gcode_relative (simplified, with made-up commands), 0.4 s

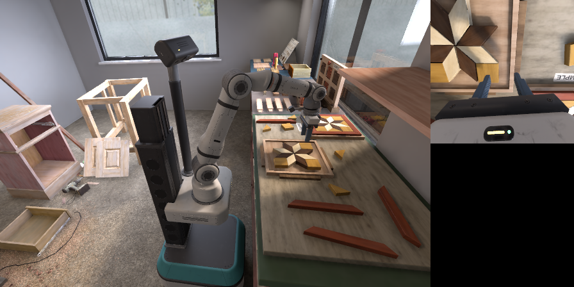R 533 202 85, -1 0 -100, -10 100 0, 52. Base. Camera 247 -730 630, -15 83 -54, 99 14 -5

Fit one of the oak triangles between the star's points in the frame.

G91 G1 X0.2 Y89.1 Z10.7 A-0.2 B0.0 C12.4 S52.1
